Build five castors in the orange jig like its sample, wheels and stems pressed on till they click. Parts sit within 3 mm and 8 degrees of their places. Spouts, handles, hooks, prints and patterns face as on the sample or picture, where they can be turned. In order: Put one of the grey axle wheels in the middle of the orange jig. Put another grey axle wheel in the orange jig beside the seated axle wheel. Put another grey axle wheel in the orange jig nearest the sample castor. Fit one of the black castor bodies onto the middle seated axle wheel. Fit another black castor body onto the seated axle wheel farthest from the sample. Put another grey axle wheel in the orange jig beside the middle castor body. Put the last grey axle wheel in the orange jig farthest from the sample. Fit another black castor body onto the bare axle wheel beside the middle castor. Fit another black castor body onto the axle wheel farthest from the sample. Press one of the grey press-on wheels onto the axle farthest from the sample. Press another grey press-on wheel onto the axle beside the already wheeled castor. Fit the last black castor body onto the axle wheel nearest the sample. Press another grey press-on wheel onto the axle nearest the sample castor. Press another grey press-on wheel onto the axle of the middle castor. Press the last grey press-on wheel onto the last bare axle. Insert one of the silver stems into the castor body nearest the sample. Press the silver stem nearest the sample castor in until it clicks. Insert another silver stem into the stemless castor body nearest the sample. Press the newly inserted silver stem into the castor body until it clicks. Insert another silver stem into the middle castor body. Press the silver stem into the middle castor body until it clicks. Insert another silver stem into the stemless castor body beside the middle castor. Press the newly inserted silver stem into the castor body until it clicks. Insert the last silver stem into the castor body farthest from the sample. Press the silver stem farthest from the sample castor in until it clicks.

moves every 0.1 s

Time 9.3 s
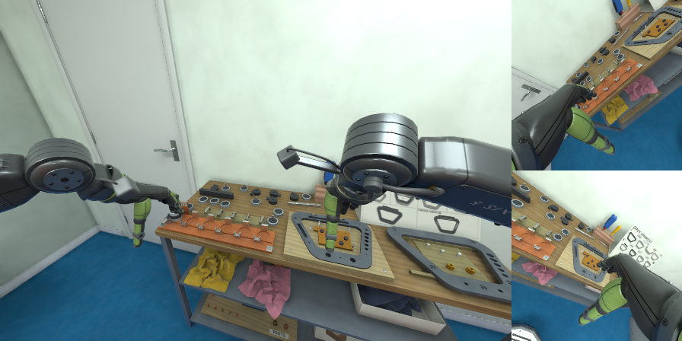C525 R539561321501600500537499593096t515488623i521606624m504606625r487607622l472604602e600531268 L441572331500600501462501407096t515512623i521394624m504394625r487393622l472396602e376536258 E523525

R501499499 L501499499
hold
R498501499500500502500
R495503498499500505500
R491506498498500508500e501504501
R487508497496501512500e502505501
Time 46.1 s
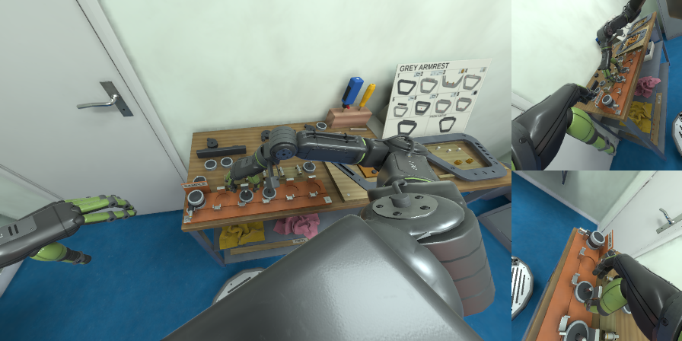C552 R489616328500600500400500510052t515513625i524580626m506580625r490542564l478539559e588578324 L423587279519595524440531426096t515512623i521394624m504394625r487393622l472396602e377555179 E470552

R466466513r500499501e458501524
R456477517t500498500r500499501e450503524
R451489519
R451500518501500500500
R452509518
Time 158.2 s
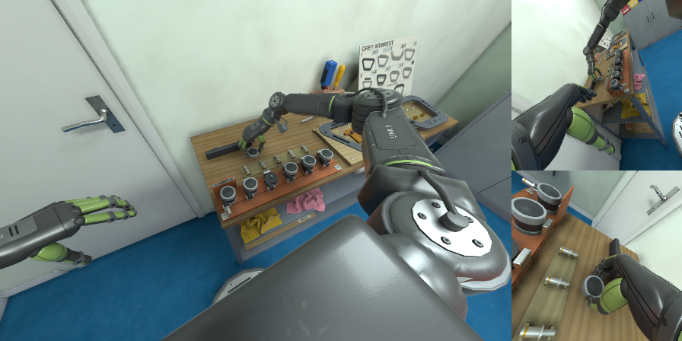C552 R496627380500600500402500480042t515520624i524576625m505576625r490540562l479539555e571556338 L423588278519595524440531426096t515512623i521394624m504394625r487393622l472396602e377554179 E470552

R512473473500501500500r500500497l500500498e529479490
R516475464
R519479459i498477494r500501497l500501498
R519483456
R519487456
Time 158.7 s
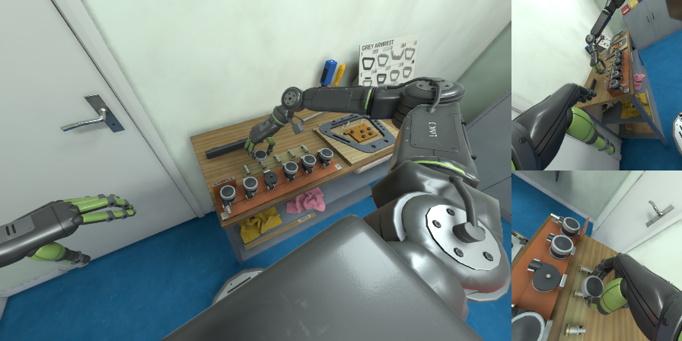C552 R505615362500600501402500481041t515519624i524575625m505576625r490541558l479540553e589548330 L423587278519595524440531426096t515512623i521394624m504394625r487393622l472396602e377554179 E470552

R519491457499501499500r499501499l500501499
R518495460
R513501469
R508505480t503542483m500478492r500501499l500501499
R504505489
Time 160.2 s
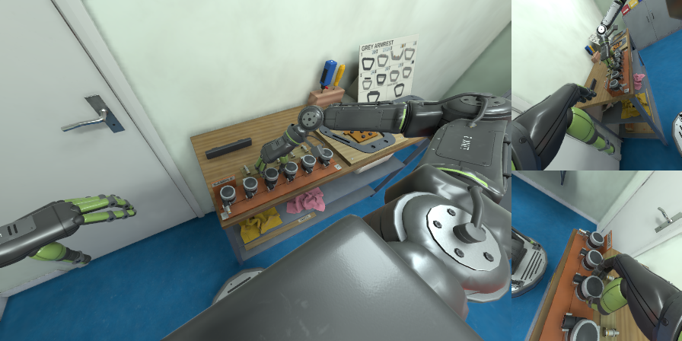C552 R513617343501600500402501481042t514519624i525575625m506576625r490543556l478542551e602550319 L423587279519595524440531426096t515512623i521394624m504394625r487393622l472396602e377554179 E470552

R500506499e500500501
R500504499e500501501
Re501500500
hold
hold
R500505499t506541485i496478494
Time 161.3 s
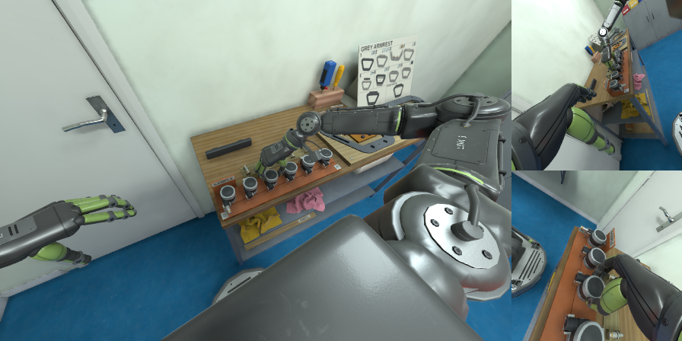C552 R513621344500600501402500481041t515518624i524573625m506574624r490543556l478542551e601550321 L423587279519595524440531427096t515512623i521394624m504394625r487393622l472396602e377554180 E470552

hold
hold
R502504500
R502499500t503535489i498484496m499484495
R501498500t501512498i500494499m500494499
Rt500499500i500501500m501500500
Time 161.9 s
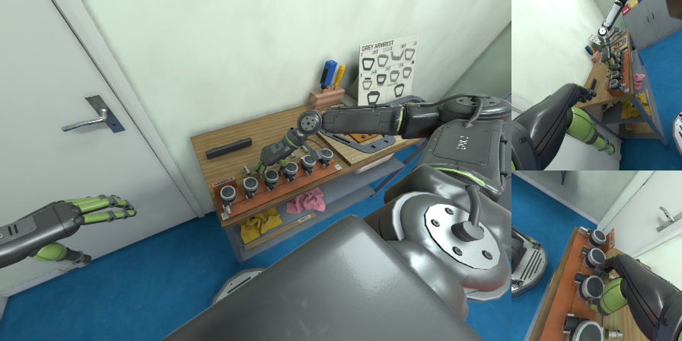C552 R513620343500600500402500481043t515517624i524575625m506575625r490543556l478542551e601550320 L423587279519595524440531426096t515512623i521394624m504394625r487393622l472396602e377554179 E470552

Rt500497500i500502500m501502500
Rt500496500i499504500m500504500
Rt500495500i500506500m500506500r500498504l501498503
Rt500497500m500506500r500499503l501497504
Rt501500500i500501500m500501500r500498507l500499504
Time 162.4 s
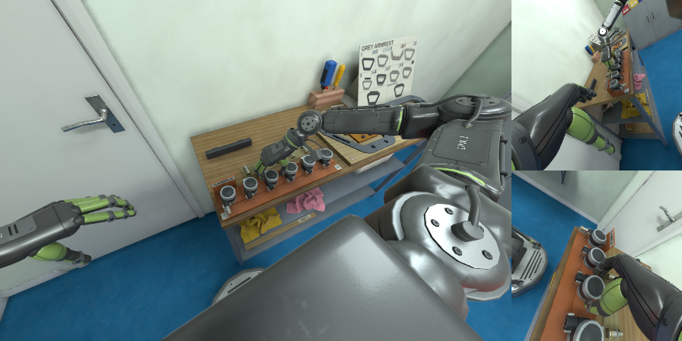C552 R513620343500600500402500481056t515512624i524581625m506583625r490541559l479540554e601550320 L423587279519595524440531426096t515512623i521394624m504394625r487393622l472396602e377554179 E470552

R500498499t500502500m500498500r500499504l500499503
R500492499
R500484500t500501500r500500502l500500502
R500478500r500500502
R500475499r500500502l501500502
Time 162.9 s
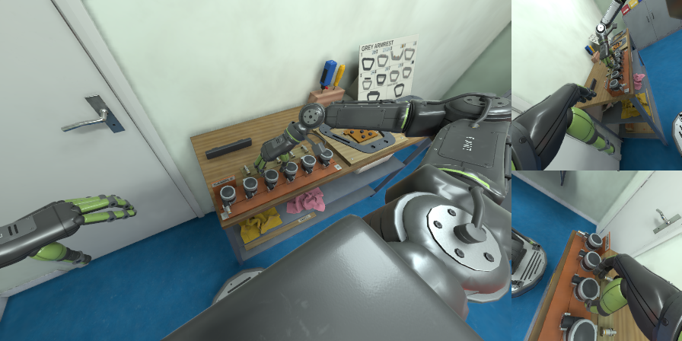C552 R513613343500600500402500481052t515514624i523580625m506580625r490540564l478540557e602549319 L423587279519595524440531426096t515512623i521394624m504394625r487393622l472396602e377554179 E470552

R500474499r500500502l501500502
R500475500r500500502
R500484500l500500501
hold
hold
R500500499
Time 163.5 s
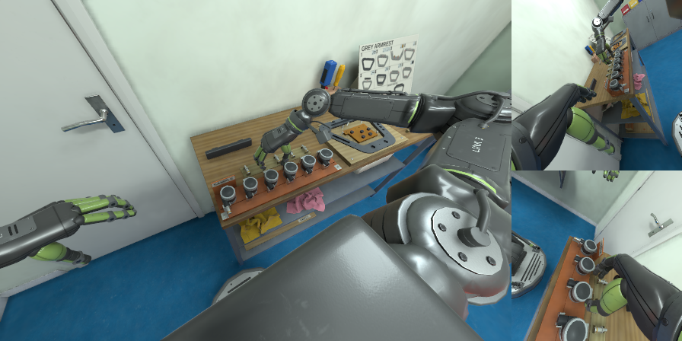C552 R513605343500600500402500481052t515514624i523580625m506580625r490540566l479539559e603548318 L423587279519595524440531426096t515512623i521394624m504394625r487393622l472396602e377554179 E470552

hold
hold
B499496499
B495486497
B490472493
B486458490
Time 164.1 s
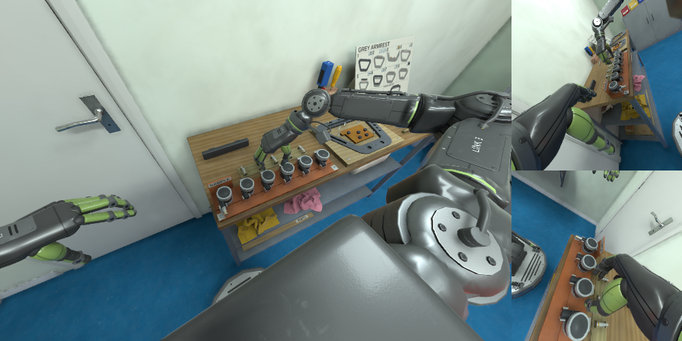C552 R514605343501600500402501481052t515514624i523580625m506580625r490540566l478539559e606548318 L424588279520595524440531426096t515512623i521394624m504394625r487393622l472396602e380554180 E470552

B483450488
B482446488
B483449488
B485457490
B489469492
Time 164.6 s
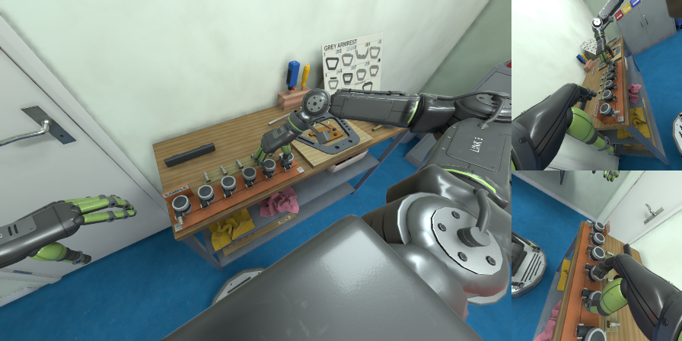C552 R513606343500600499402500481052t515514624i523580625m506580625r490540566l479539559e601548317 L423587278519595524439530426096t515512623i521394624m504394625r487393622l472396602e375554179 E470552

B494483496
hold
hold
hold
R502500501
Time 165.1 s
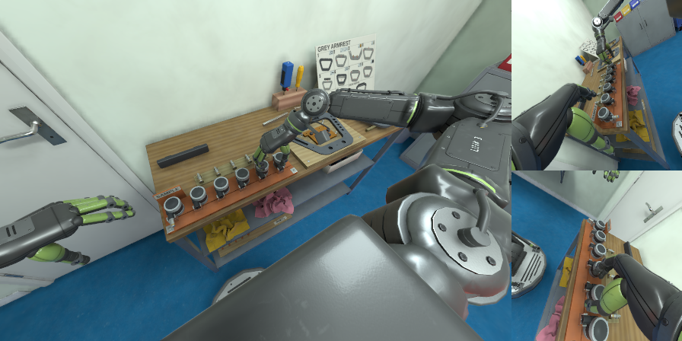C552 R513605343501600500402500481052t515514624i523580625m506580625r490540566l479539559e604548318 L423588278520595524440531426096t515512623i521394624m504394625r487393622l472396602e378554179 E470552

hold
hold
hold
hold
hold
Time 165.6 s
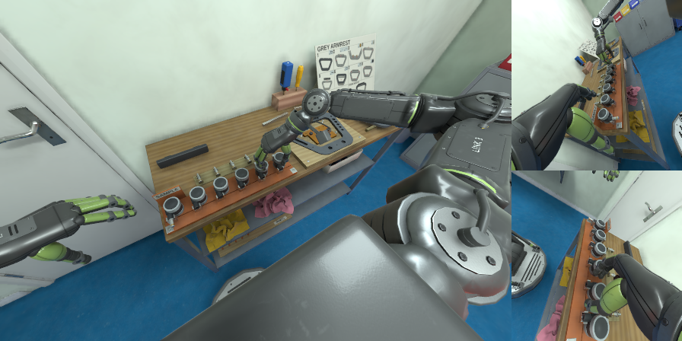C552 R513605343500600500402500481052t515514624i523580625m506580625r490540566l479539559e603548318 L423587279519595524440531426096t515512623i521394624m504394625r487393622l472396602e376554179 E470552

Rt500499500i500501501m500499500
Rt500494501i498507502m499488495
Rt500485501i495517501m499472480
Rt500479499i494521498m500467461
Rt501481498i494517497m501477458
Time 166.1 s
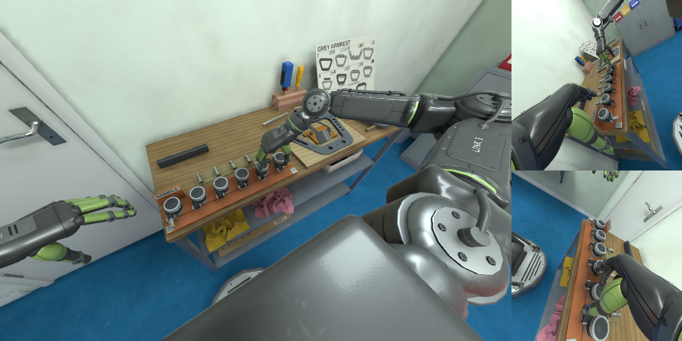C552 R513605343500600500402500481060t515500625i519596626m505552604r490540566l479539559e603548318 L423587279519595524440531426096t515512623i521394624m504394625r487393622l472396602e377554179 E470552

Rt500488498m501492475
Rm501498491
Rm500500495
Rm500500496
R496497500t500511501i499489501
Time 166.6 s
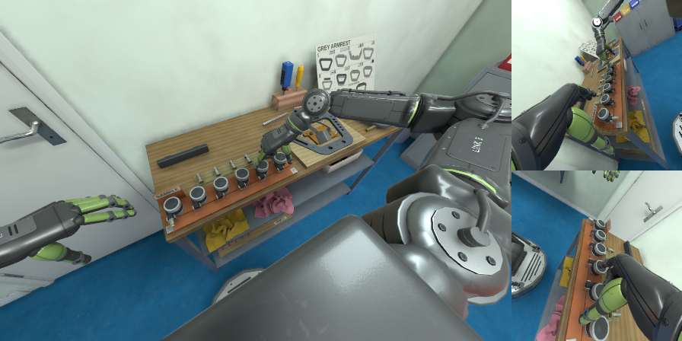C552 R513605343500600500402500481072t515488623i516606624m506543575r490540566l479539559e603548318 L423587279519595524440531426096t515512623i521394624m504394625r487393622l472396602e377554179 E470552

R488493500500499500500
R477494500500497500500t500514501i500486501
R465499501500495500500t500512500i500487500
R457505502500494500500t500513500i500487500
R453508501500494500500t500512500i500488500
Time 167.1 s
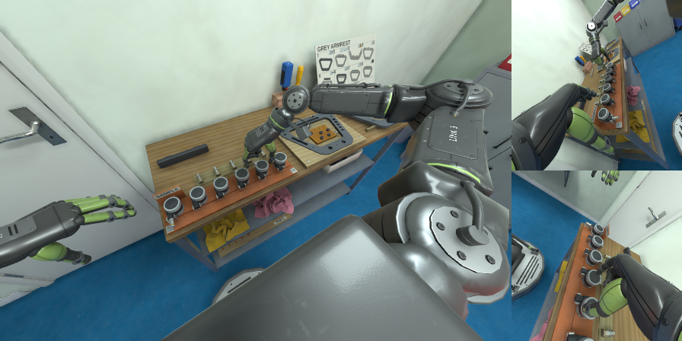C552 R499605344500600499403500475042t515508624i515584625m506544574r490540566l479539559e591546328 L423587279519595524440531426096t515512623i521394624m504394625r487393622l472396602e377554179 E470552

R453510501500494500500t500512500i500488500e455498527
R453512501501494501500t500510500i500488500e453500524
R453513501501494501500t500509500i500488500e454505520
R454513501501493501500t500509500i500495500e451508517
R454514501500493500500t500509500i500495500e450509514
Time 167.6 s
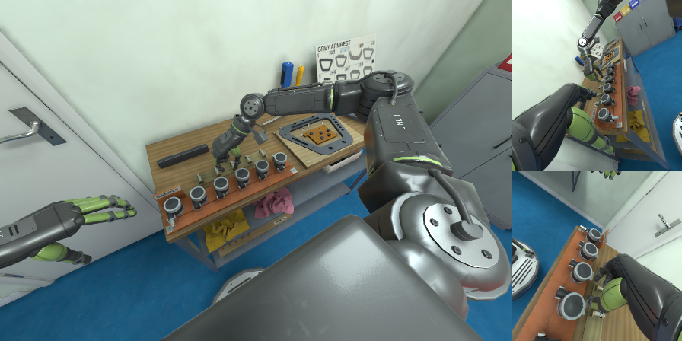C552 R473612344501600500407500463018t515523625i515568625m506543574r490540566l479539559e566548340 L423588279519595524440531426096t515512623i521394624m504394625r487393622l472396602e377554179 E470552

R454515501500494500500t500503499i500494499e451511509
R455515501501494501500t502516495i503480494m500500497r500500498l500500499e450513506
R458514502501494501500t501507498i501493498m500500499r500500499l501500500e453513502
R466513501501495501500t502519495i503486495m500500498r500500498l501500498
R475511500500496501500t499496502i499506503m500500502r500500501l500500501
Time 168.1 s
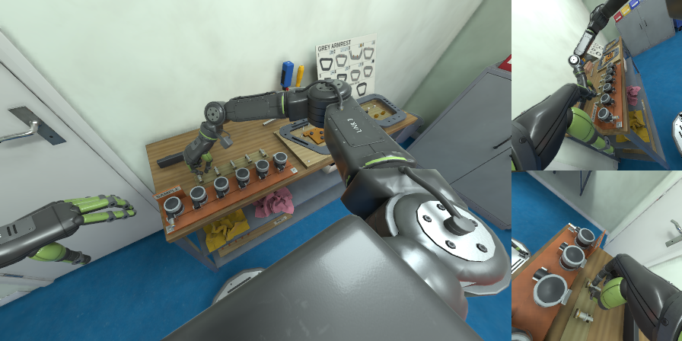C552 R450620345501600500412501453000t516538621i517554622m506543573r490540565l479539558e541554343 L423587278520595524440531426096t515512623i521394624m504394625r487393622l472396602e377554179 E470552

R485507500t500505499i500495499m500500499r500500499l500500499
R495503500t498489503i497511503m500500502r500500502l500500502
Rt499492502
hold
hold
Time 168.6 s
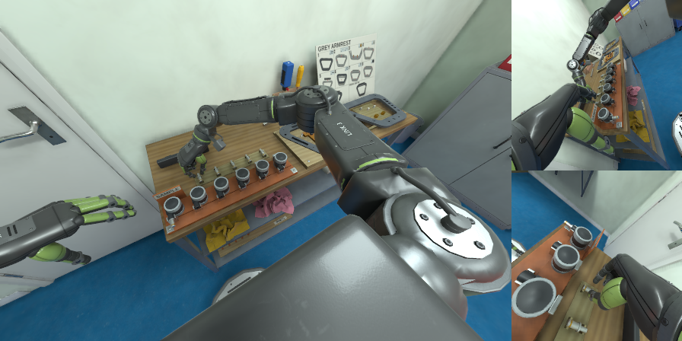C552 R445622345500600500413500451008t515531624i515563625m506544575r490540566l479539560e536557342 L423587278519595524440531426096t515512623i521394624m504394625r487393622l472396602e377554179 E470552

hold
hold
R502499500
hold
R502499500
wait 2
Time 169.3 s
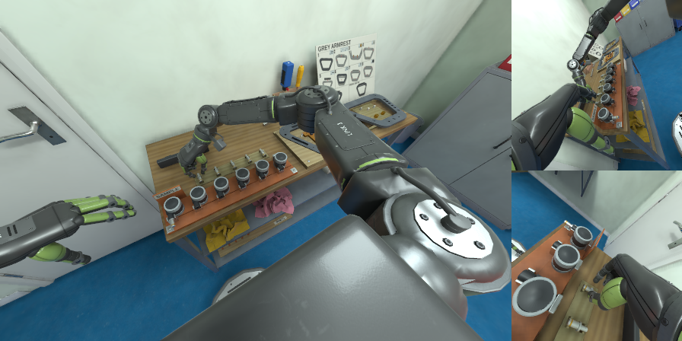C552 R446622345500600500413500452009t515530624i515563625m506544575r490540566l479539560e537557342 L423587278520595524440531426096t515512623i521394624m504394625r487393622l472396602e377554179 E470552

R501510500500499500500
R501519500
R501518499500499500500
R500509500
R501503500
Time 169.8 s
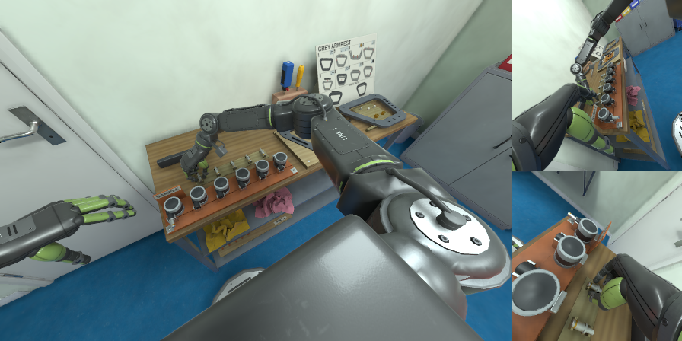C552 R445629345500600500413500450009t515530624i515563625m506544575r490540566l479539560e535561341 L423587278520595524440531426096t515512623i521394624m504394625r487393622l472396602e377554179 E470552

hold
hold
Rt500505500i500496500
hold
hold
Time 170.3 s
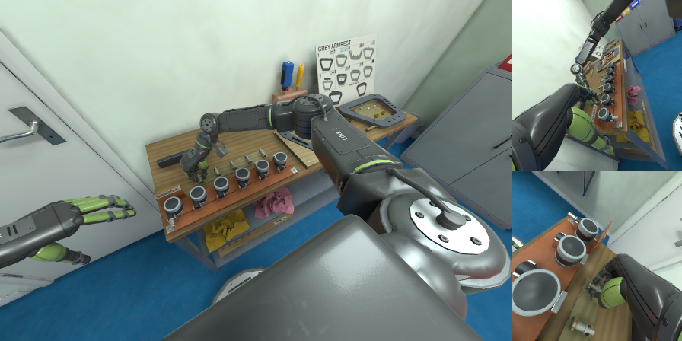C552 R446629345500600500413500450003t515534624i516560625m506544575r490540566l479539560e535561341 L423587278520595524440531426096t515512623i521394624m504394625r487393622l472396602e377554179 E470552

Rt500504500i501496500
Rt500504500i501496500
Rt500504500i501496500
Rt500503499i500497499m500500499r500500499l500500499
Rt501507497i501493497m500500497r500500498l500500498
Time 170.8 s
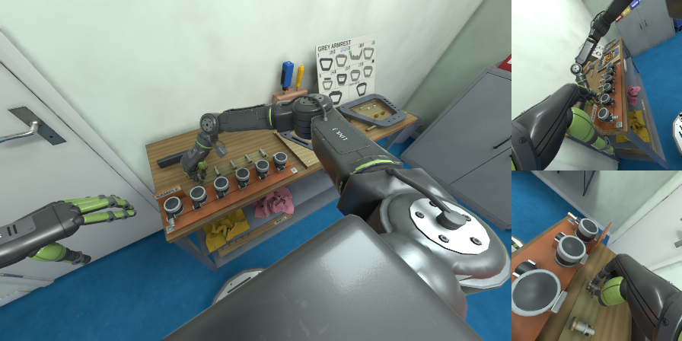C552 R446629345500600500413500450000t515536625i516558626m506544574r490540566l479539559e535561341 L423587278520595524440531426096t515512623i521394624m504394625r487393622l472396602e377554179 E470552

Rt501511496i501489496r500500497l501500497
Rm500500497r500500497
R501497499m500500497r500500497l501500497
R501489499m500500497r500500497
R501478500m500500497r500500497l500500498e501486502
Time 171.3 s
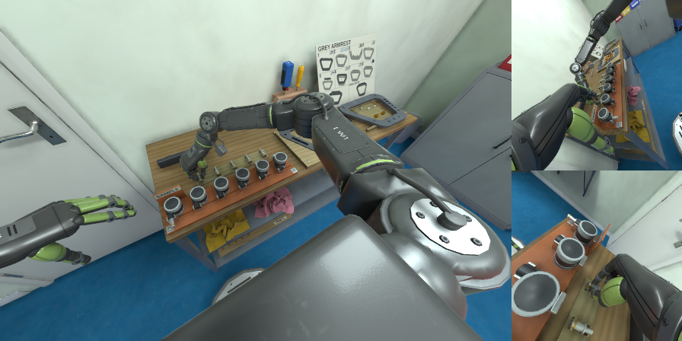C552 R446626345500600500413500450000t515536624i516557625m506544569r490540561l479539555e536560341 L423587278520595524440531426096t515512623i521394624m504394625r487393622l472396602e377554179 E470552

R502467497m500500497r500500497l500500498e503479503
R503460492e509476502
R506459482m500500497r500501497l500501498e512475502 Le500501501
R508462473e515474501
R511471463m500500497l500501498
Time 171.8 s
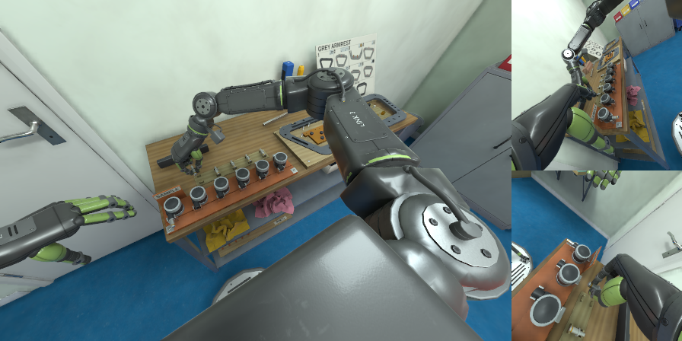C552 R448607336500600500413500450000t515536624i516557625m507544565r491541558l479540553e541547343 L423587278520595524440531426096t515512623i521394624m504394625r487393622l472396602e377554179 E470552

R512478457500501500500r499501499
R513491454
R513502454m500501498r499501499l500501499e505488499
R512515457e499492499
R511526462e495500500
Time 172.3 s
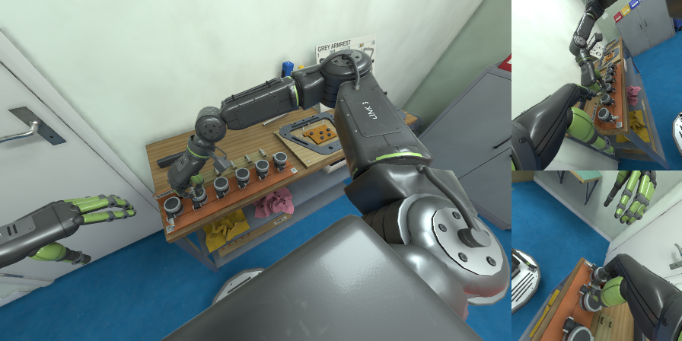C552 R454608313500600500413500451000t515536624i516557625m507545562r490542556l478542551e545539343 L423587279520595524440531426096t515512623i521394624m504394625r487393622l472396602e377554179 E470552

R509534471r500502499
R506535481
R504532490
R502523496500501500500
R501512499
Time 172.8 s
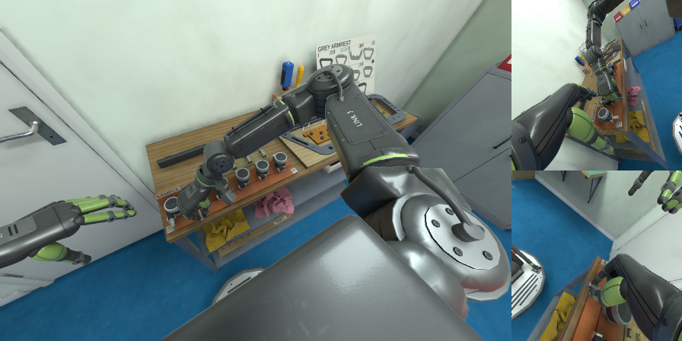C552 R456624305500600500413500452000t515536624i516557625m507545562r490543556l478542551e541546343 L423587279520595524440531426096t515512623i521394624m504394625r487393622l472396602e377554179 E470552

hold
hold
hold
R500499502
R499500504
R499500505
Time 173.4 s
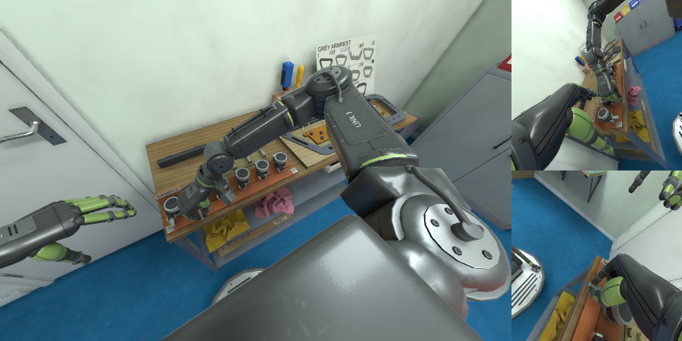C552 R455625306500600500412500452000t515536624i516557625m507545562r490543556l478542551e541547343 L423587279520595524440531426096t515512623i521394624m504394625r487393622l472396602e377554179 E470552

R499499504
R498499505
R498499505e499500500
R499499503e498497500
hold
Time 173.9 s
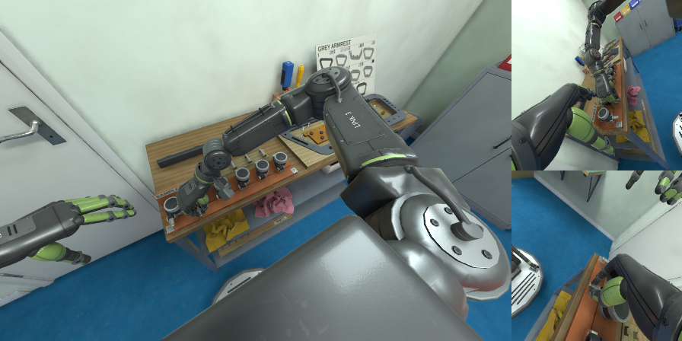C552 R454625309500600500412500452000t515536624i516557625m507545562r490543556l478542551e541547343 L423587279520595524440531426096t515512623i521394624m504394625r487393622l472396602e377554179 E470552

hold
hold
R499499504
R498498507t501508498i501493498
R498499505t500503499i500498499
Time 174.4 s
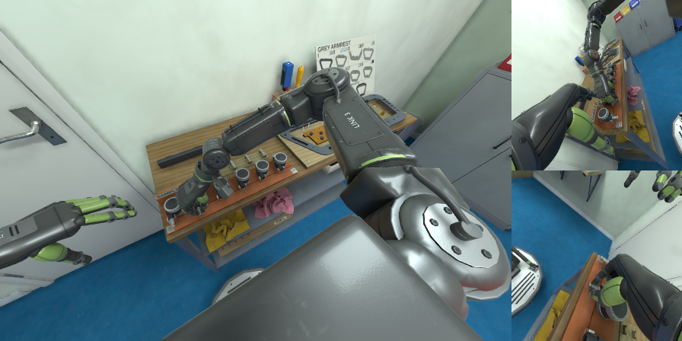C552 R453625310500600500412500452000t515536624i516557625m507545562r490543556l478542551e540548343 L423588279520595524440531426096t515512623i521394624m504394625r487393622l472396602e377554179 E470552

Rt500499500i500501500
R501499500t500496500i500503500
hold
hold
R502499499m500500502r500499502l500499501
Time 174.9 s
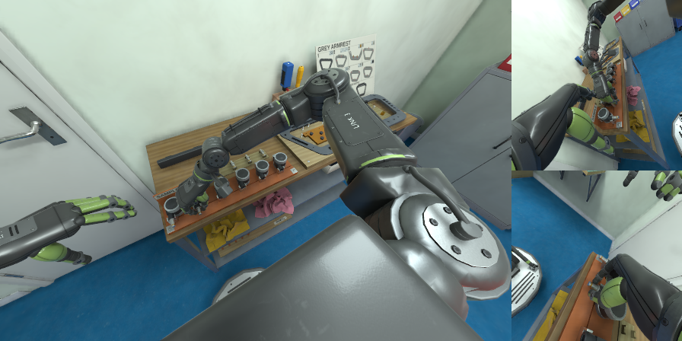C552 R453625311500600500412500452005t515533624i516561625m507545562r490543556l478542551e540548343 L423588279520595524440531426096t515512623i521394624m504394625r487393622l472396602e377554179 E470552

R505498493m500500504r500498504l500499504
R509498487i499501500m500499508r500496505l500499503
R511498488t500499500m500499505r500498506l501499505
R512499492m500497505r500500504l500500503
R511499498m500499504r500501503l500500503
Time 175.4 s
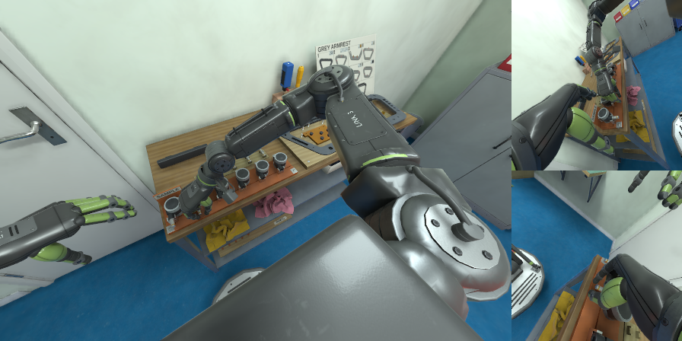C552 R457625307500600500412500452006t515532624i515562626m507543570r490540563l478540556e542547343 L423588279520595524440531426096t515512623i521394624m504394625r487393622l472396602e377554179 E470552

R508499504r500500502
R502500508r500500502l500500501
R497500511m499501502r500500502l501500501
R495500511
R494499514e498500500
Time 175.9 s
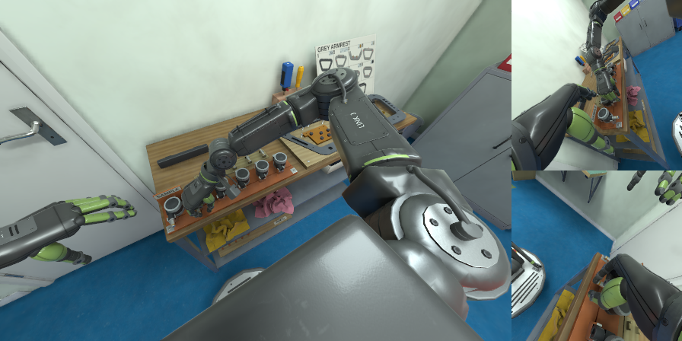C552 R457625310501600499413500451006t515532624i516562626m506543574r490540566l478540558e544548344 L423588279519595524440531426096t515512623i521394624m504394625r487393622l472396602e377554180 E470552

R494500516l500499501
R493500518
hold
hold
Ri496501499
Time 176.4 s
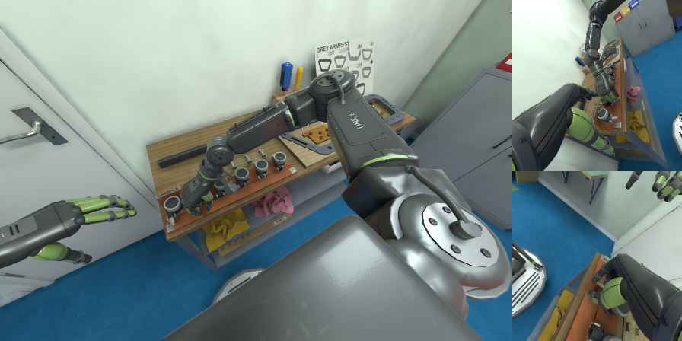C552 R456625311501600498414500450006t515532624i518561626m506544574r490540566l478539559e542549345 L423587279519595524440531427096t515512623i521394624m504394625r487393622l472396602e376555181 E470552

hold
R495500515i495501500 L500500503
R500499505
R505499495i494500500
R506498494
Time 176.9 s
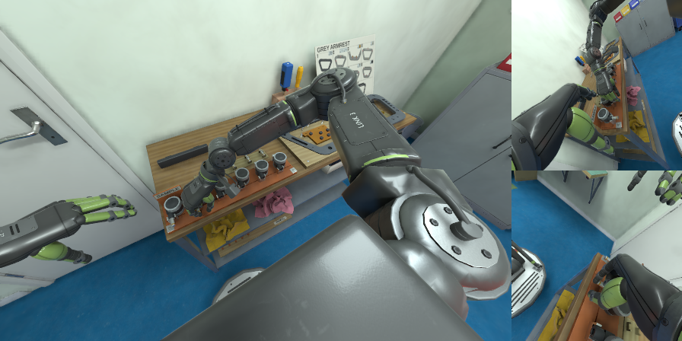C552 R457625309500600500413500451006t515532624i515562626m506544574r490540566l478539559e544548344 L423588279519595524440531426096t515512623i521394624m504394625r487393622l472396602e377555180 E470552

R505495495
R503487496i499500500e503490500
R503479499i500499500e504487499
R502472509e510488499
R502471521t500498501i500502500e514493499
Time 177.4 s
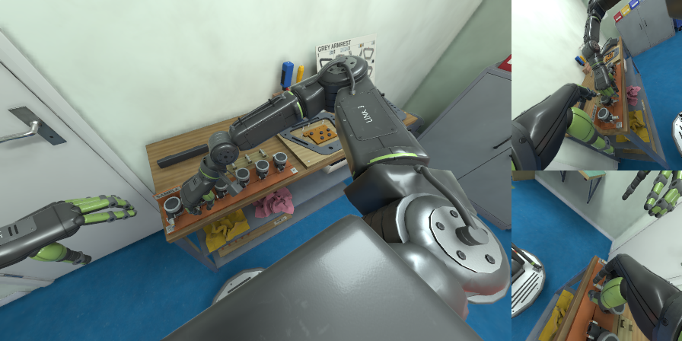C552 R459617309500600500412500452006t515532624i515562626m506544574r490540566l478539559e547542343 L423587278520595524440531426096t515512623i521394624m504394625r487393622l472396602e377554179 E470552

R502478534e514498499
R503488544t500498500
R503496546
R503502547
R504509546
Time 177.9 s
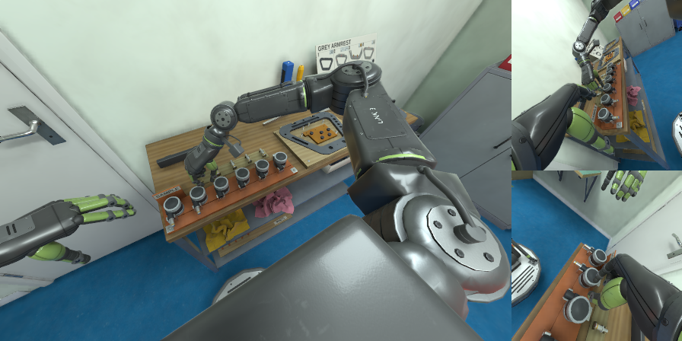C552 R460611331500600500412500452010t515530624i515564626m506544574r490540566l478539559e553545343 L423587279520595524440531426096t515512623i521394624m504394625r487393622l472396602e377554179 E470552

R503513545e496514501
R503516540e491513501
R503518535
R502517526
R501513517
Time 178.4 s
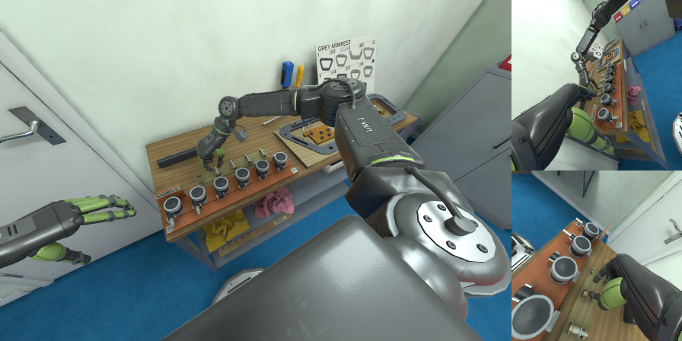C552 R461619352500600500412500452010t515529624i515564626m506544574r490540566l478539559e550554343 L423587278520595524440531426096t515512623i521394624m504394625r487393622l472396602e377554179 E470552

R501508508
R501502502
hold
hold
hold
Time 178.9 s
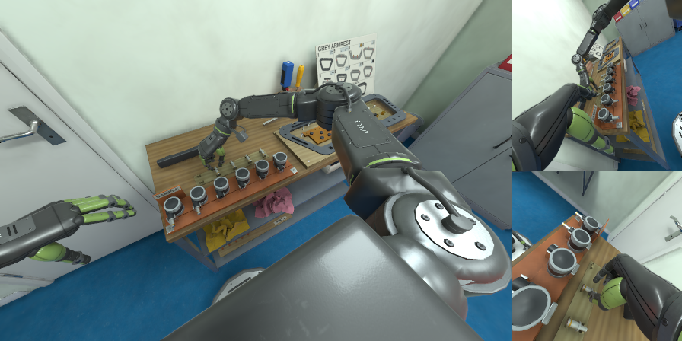C552 R461622354500600500412500452010t515529624i515564626m506544574r490540566l478539559e549555343 L423587278519595524440531426096t515512623i521394624m504394625r487393622l472396602e377554179 E470552

R501510499500499501500
R501520499500498501500
R501518499
R501509500
R502504500
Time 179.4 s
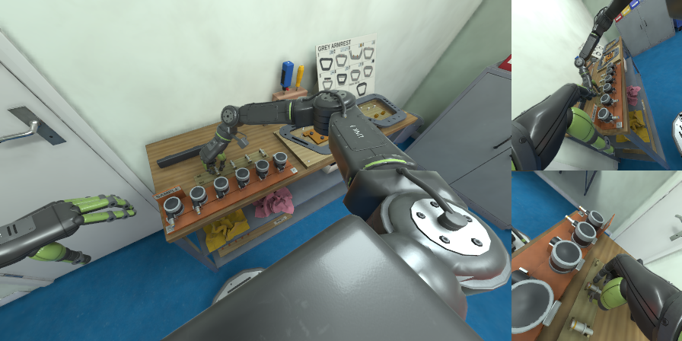C552 R461629354500600500413500450010t515529624i515564626m506544574r490540566l478539559e548560342 L423587278520595524440531426096t515512623i521394624m504394625r487393622l472396602e377554179 E470552

hold
hold
Rt500505500i500494500
hold
Rt500505500i500494500
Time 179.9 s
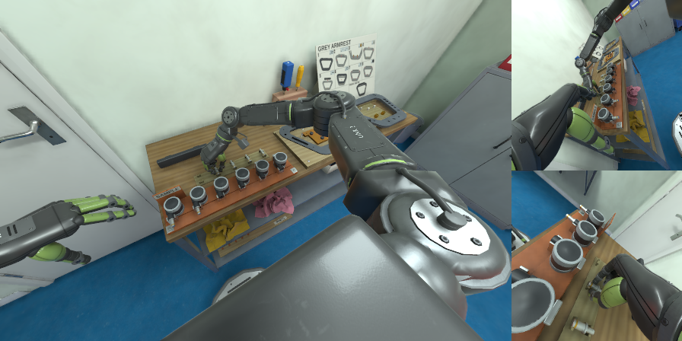C552 R461629354500600500413500450003t515533624i516559626m506544574r490540566l478539559e548560342 L423587278520595524440531426096t515512623i521394624m504394625r487393622l472396602e377554179 E470552

Rt500504500i501493500
Rt500504500i500496500
R501499499t500501500
Rt501505498i502492497m500500499r500500499
Rt501510496i502488495m500500497r500500497l501500497
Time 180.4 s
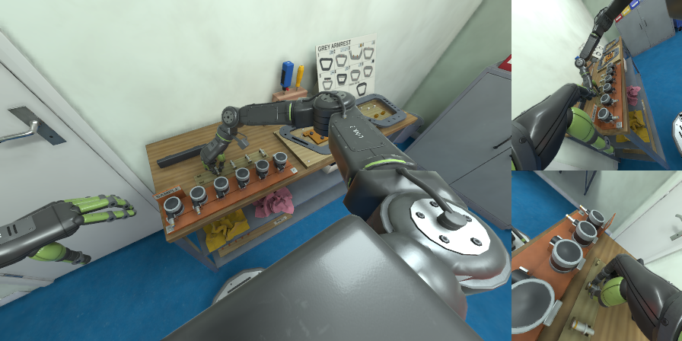C552 R461629354500600500413500450000t515535624i516557626m506544574r490540565l478539559e548560342 L423587278520595524440531426096t515512623i521394624m504394625r487393622l472396602e377554179 E470552

R501498500t501512496i502487495
R501489500m500500497r500500497e499491501
R501478499m500500497r500500497l501501498
R502467496m500500497l501501498
R504460492m500500497r500500497l500500498
